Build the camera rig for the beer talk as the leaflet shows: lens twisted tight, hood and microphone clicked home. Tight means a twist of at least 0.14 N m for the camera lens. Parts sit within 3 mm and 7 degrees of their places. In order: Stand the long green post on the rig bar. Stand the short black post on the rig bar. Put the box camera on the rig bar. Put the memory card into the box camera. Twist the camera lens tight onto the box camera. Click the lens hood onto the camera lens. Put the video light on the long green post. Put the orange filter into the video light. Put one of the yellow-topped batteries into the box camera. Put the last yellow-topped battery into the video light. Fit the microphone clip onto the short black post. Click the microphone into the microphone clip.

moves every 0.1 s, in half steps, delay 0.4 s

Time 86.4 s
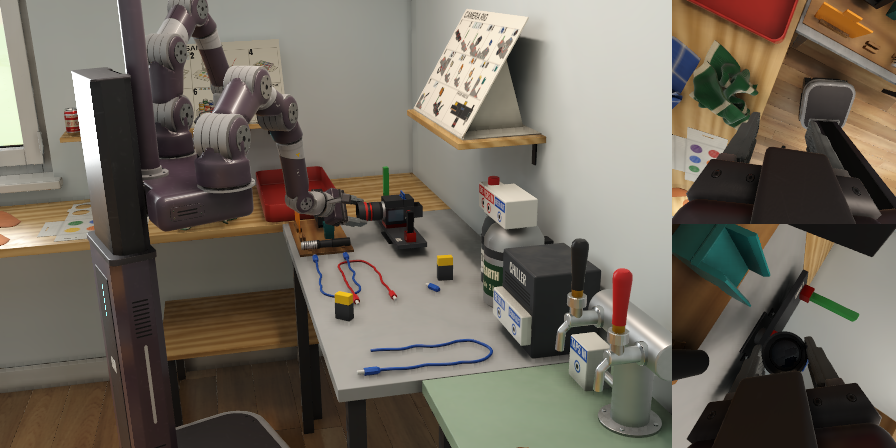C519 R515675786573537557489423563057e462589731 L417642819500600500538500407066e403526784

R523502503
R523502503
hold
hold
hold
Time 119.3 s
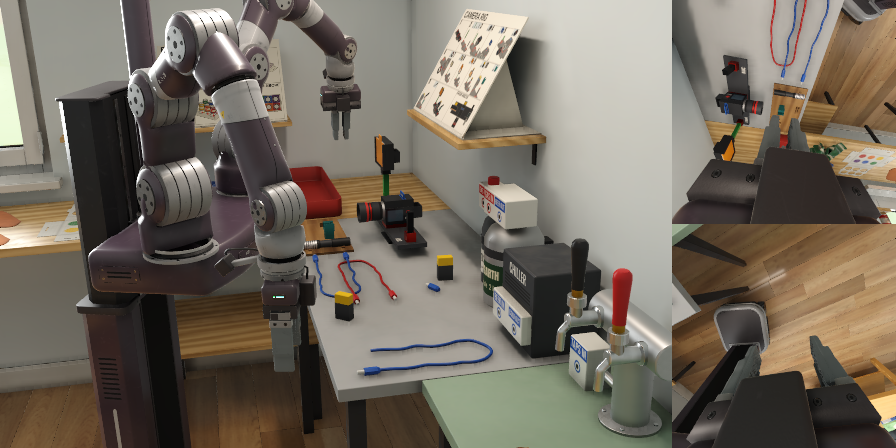C519 R476643502500600500493500400071e449528531 L499607730497598522401500485015e463518669

hold
hold
hold
hold
hold
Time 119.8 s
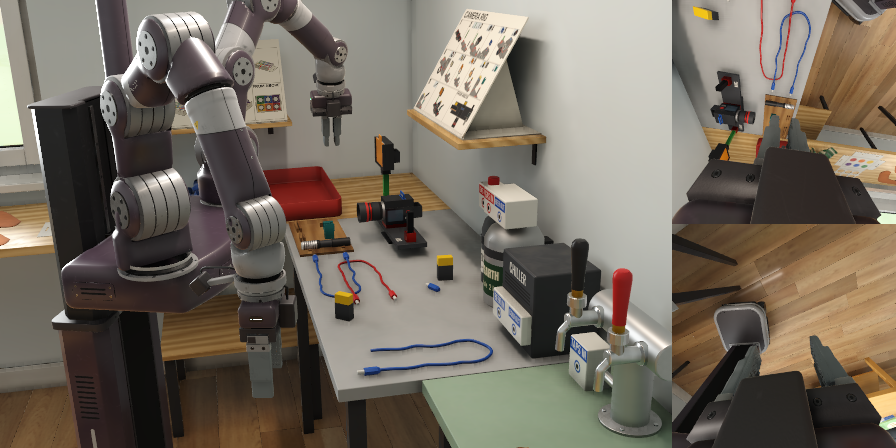C519 R471643489500600501493501400071e445528520 L494607717497598522401500485015e459518659

hold
hold
L499500501
hold
hold
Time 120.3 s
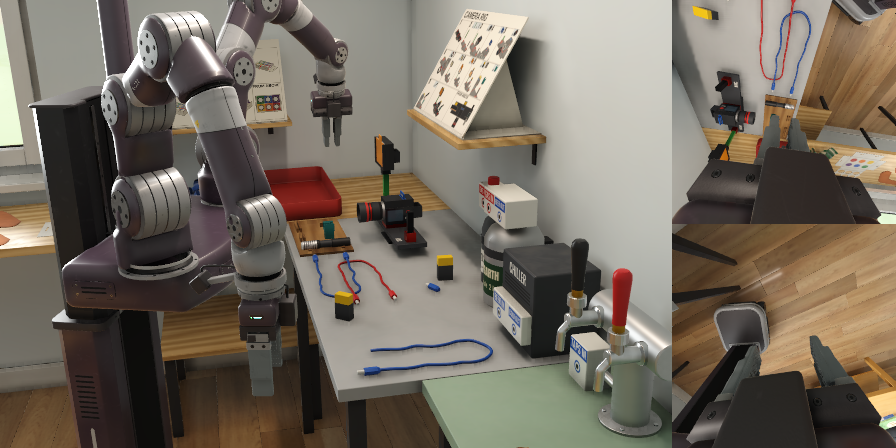C519 R471642489500600500493500400071e445528520 L495607718497598521401500485015e459518659

L509502480501488499540
L519506459503472497540
L532512447504458496533
L541518444506446492500
L543522447507440490500
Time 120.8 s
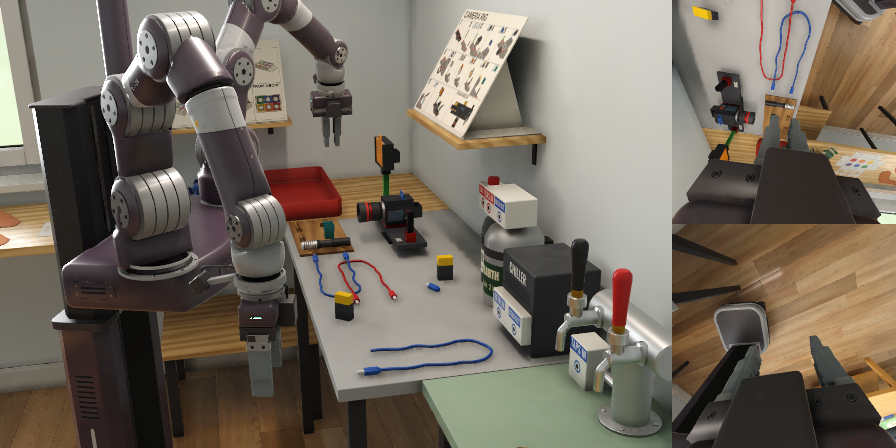C519 R472642490500600500493500400071e445528520 L495608718497598521401500484015e460518658

L545524451509438489500
L547526457509438489500
L547528460510438487500
L547532465512438486500
L549532470514440486500
